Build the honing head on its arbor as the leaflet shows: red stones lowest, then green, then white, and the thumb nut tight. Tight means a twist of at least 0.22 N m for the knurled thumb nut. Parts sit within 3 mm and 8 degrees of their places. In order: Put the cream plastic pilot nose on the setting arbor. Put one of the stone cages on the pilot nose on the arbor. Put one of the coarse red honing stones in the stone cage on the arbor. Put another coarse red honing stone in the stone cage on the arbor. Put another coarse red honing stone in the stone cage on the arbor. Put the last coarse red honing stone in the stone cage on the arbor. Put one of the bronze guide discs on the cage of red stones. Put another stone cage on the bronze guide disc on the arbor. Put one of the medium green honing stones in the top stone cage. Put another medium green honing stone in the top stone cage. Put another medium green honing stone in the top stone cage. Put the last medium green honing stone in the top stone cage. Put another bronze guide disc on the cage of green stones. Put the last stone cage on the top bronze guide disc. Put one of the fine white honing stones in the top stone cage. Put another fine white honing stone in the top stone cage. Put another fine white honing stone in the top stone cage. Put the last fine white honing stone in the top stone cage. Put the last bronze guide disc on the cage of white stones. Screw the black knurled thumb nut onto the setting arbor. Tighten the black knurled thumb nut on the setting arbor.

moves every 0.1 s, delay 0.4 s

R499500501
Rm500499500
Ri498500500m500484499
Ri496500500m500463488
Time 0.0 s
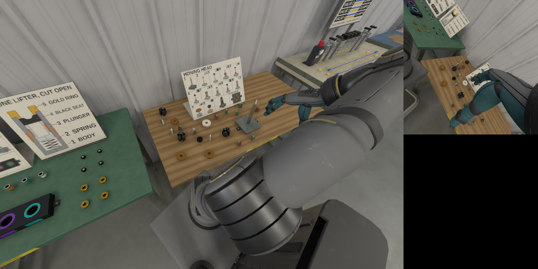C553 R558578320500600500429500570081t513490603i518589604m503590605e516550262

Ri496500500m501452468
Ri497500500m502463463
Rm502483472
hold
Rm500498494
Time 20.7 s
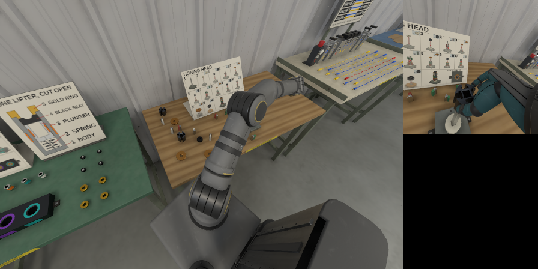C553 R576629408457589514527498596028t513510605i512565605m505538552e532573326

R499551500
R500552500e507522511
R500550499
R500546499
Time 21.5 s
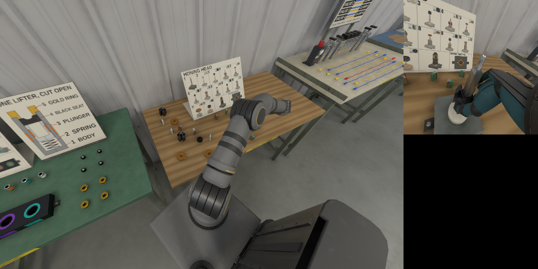C553 R576658408457589513526498596028t513511605i512565605m505538552e536583331

hold
R499501500t500518497i502483496
Rt500506499i501494499
Rt500499500i500501500
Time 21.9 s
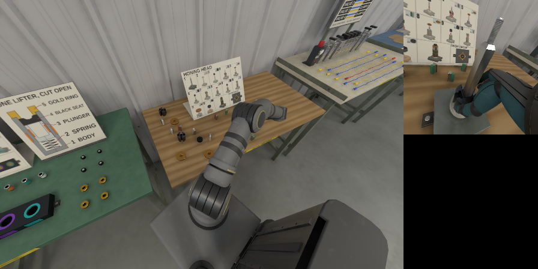C553 R576666408457589513526498596028t513511605i512565605m505538552e538588333

R500500500t500498500i500501500
Rt500498500i500501500
R499499500t500498500i500502500
R499499500t500495500i500505500m500500502
Rt499492500i500511500m500499505
Ri500509500
Rt499496500m500500505
R500499500t500503500i501496500m500500506
R502495499t500510500i501490500
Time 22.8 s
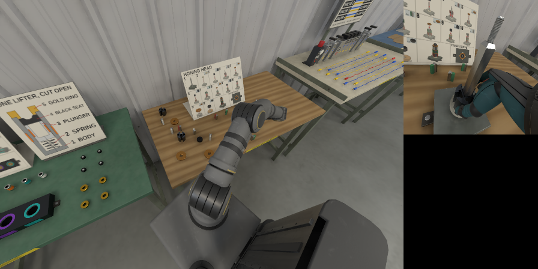C553 R576666408457589513527498596034t514507605i512569605m505538553e538588333

R505489498t500511500i500488500
R511478495500500499500t500510500i500488500
R515467491500499498500t500509500i500495500
R514455483498496494500t500508500i500501500
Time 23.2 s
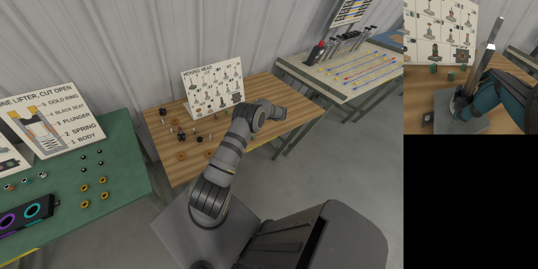C553 R576666408457589513527498596043t513501605i512577605m505537559e538588333

R507445476497493489500t500501500i500495500
R494438468496489484500t501509498i501485497m500500498
R484434462496487480500t500502500i500495500m500499500
R476434459496486478500t500508499i500495499
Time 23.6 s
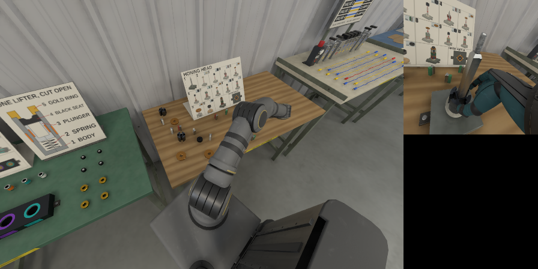C553 R579660406458590513526498596025t513513605i513564605m505537562e539585331

R471437459496486478500t499499500i499505501
R461449462497488481500t500499500m500500501
R449463467498490485500i500503501
R435479474498492489500
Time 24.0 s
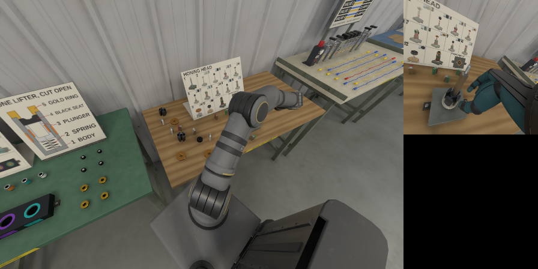C553 R580640396472596507516498599013t513520604i513555604m505537561e531570325

R425490479499493491500
R419498482499494493500
R417500483499495493500
R417500485499495493500
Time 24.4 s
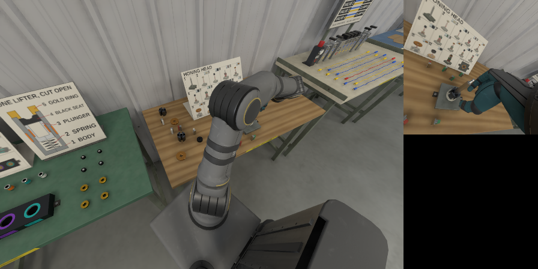C553 R569621383495600502501498600015t513520604i513559605m505536562e517553307

R417499490500495493500
R417499496500495493500
R417500501500496494500
R417501505500496494500
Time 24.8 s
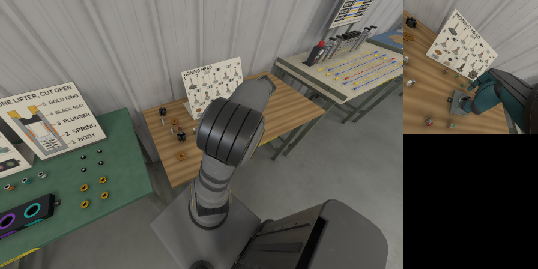C553 R543619376505600501494499600016t513520604i513560606m505536562e512547283

R417501507501496494500
R419504509501496494500
R424510511501496495500
R436524516500497497500
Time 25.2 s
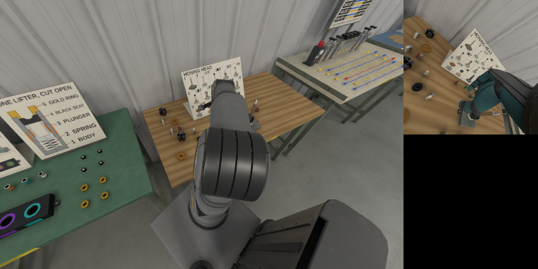C553 R515619373514599502489500599016t513520604i513560606m505536562e510547273

R450539522500498498500
R463554529
R472564533
R477570535
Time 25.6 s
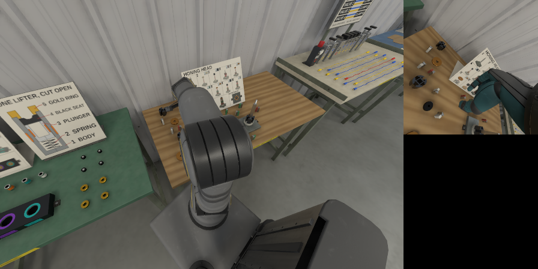C553 R487620376522597503484500599016t513520604i513560606m505536562e506546279

R479572534
R483569531
R488563526
R494548518
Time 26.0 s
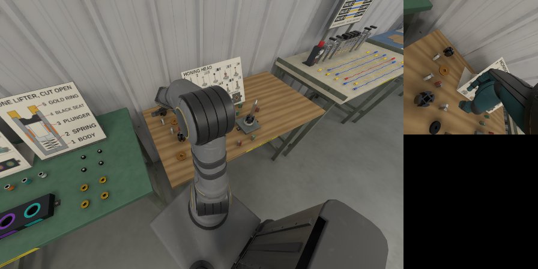C553 R472636384524597503482501598016t513519604i513560606m505536562e502549300

R499533510e491520519
R502517505
hold
hold
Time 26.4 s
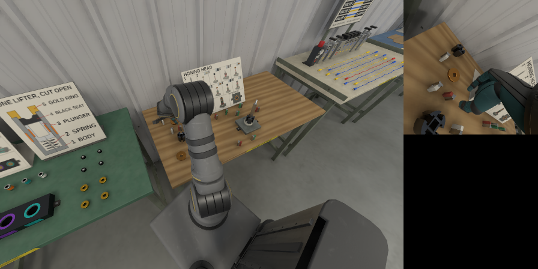C553 R465660395524597503482501598016t513519604i513560606m505536562e495561320

hold
hold
hold
hold
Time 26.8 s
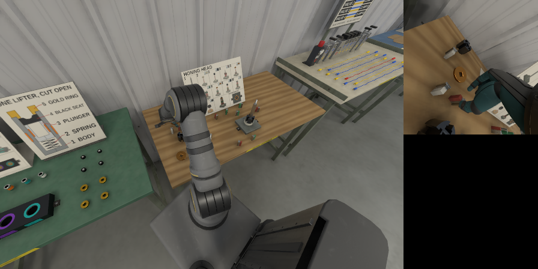C553 R465668398524597504482501598016t513519604i513560606m505536562e492566325

R500500500
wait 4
R501500500
hold
hold
hold
R501508501500502500500t500502500i500496500
R501517502500505500500t500505500i500494500
R501520502
R500516502501503500500i500494500
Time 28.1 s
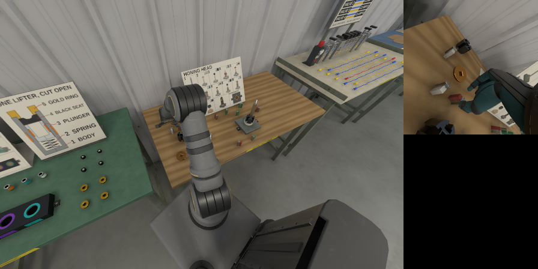C553 R465669398524597504482500598016t513519604i513560606m505536562e492566325

R500509500t500503500i500494500
Rt500503501i501494500
R500501500t500503500i501494499
Rt500504500i501494500
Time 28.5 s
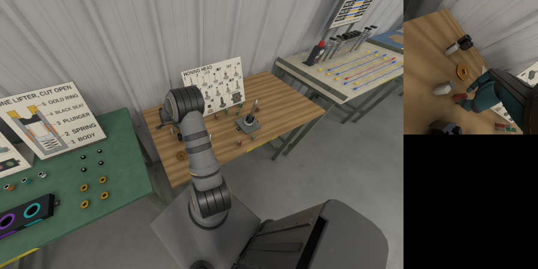C553 R466674398524597503487501599009t513524604i513554606m505536562e491569327

Rt499506500i500494500
Rt500502499i500498499
Rt501506498i501494497m500500498
Rt501507497i501493496m500500497
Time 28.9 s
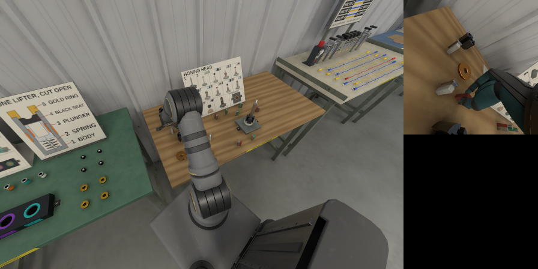C553 R466675398524597503487500599003t513526605i514548605m505536563e489570328

Rt501509498i502492497
Rm500500497
Ri501492498m500500497
R500498500
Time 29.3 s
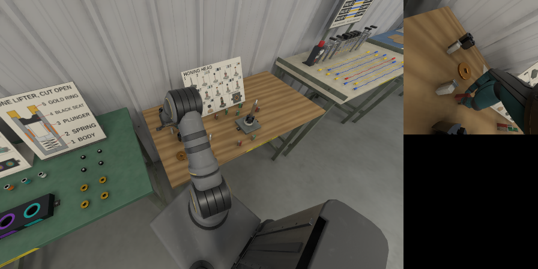C553 R466675398524597503487500599001t513528604i514546605m505536562e489570328

R501493500m500500497
R502485499499500500500
R508472494498500500500
R517462487496501500500m500500498
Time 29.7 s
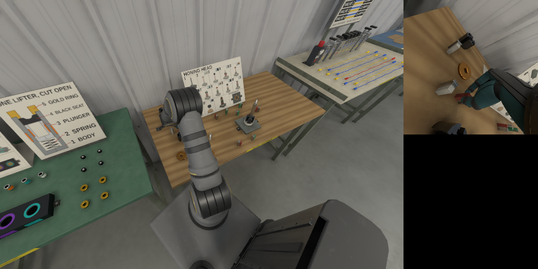C553 R466675398524597503487500599000t513529605i514547606m505536558e489570328

R530454477494501499500
R542452468492501499500
R551452462490501498500
R556455460489501498500m500501499
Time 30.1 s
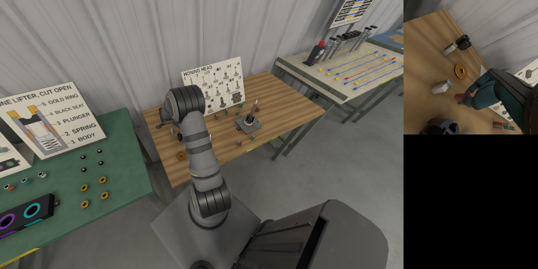C553 R467669397524597502487501599001t513528605i513546606m506536556e491568326

R561463463487500497500
R566473468487498497500
R573485476487496497500
R578493484488494497500
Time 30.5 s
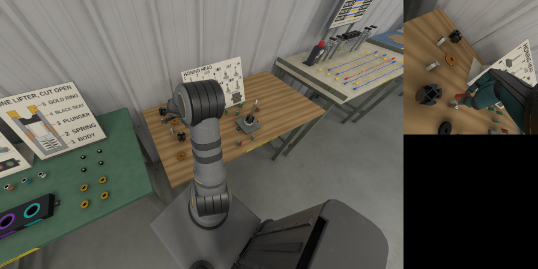C553 R481653386525597494488510599001t513528605i513546606m506537554e501555312

R580498495492492498500
R580499507497491498500
R578501520502490499500
R577502530505489500500e538511521
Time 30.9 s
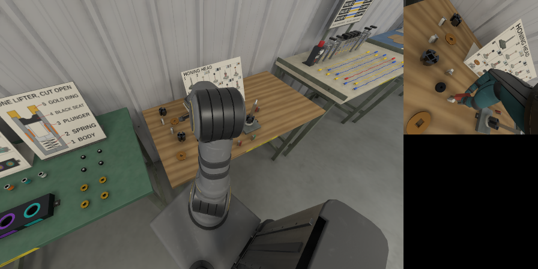C553 R505644375529594481486524596001t513528605i513546606m506538553e508548297

R572504540507488501500e548518526
R567506547508487501500
R561509551508486501500
R555512551508487501500
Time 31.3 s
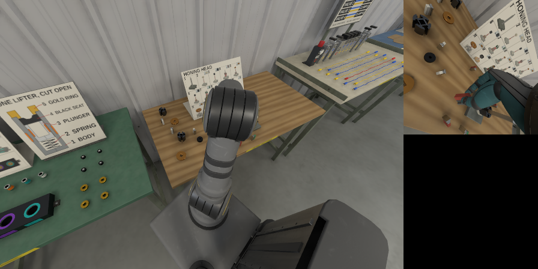C553 R532644378532593481476527593001t513528605i513546606m506538553e514549298

R545515543506490500500
R534517533505493500500
R520516520
R511513510
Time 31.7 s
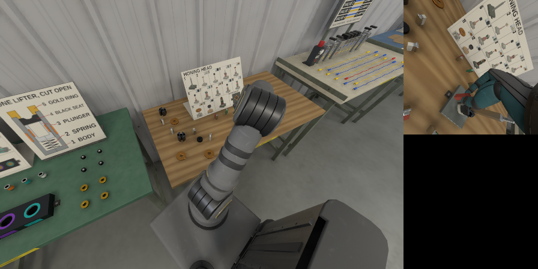C553 R555647394531595494462519590001t513528605i513546606m506538553e531557307

R503507504
hold
R499500501
hold
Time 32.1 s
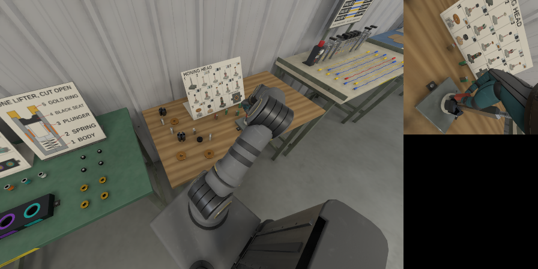C553 R567652405531595501455514588001t513528605i513546606m506538553e543570315

hold
hold
R499499500500499500500
hold
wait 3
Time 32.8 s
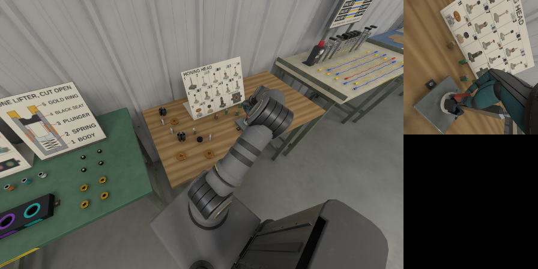C553 R568654405531595501455514588001t513528605i513546606m506538553e544571316

hold
hold
R498499500
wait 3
R500502501500499499500
R500504501
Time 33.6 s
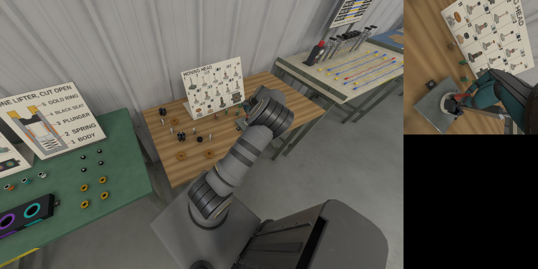C553 R568654405531595501454514588001t513528605i513546606m506538553e545571316

R500505501
R499503501500499500500
R498502502
R497501503501499501500
R498501501503500502500
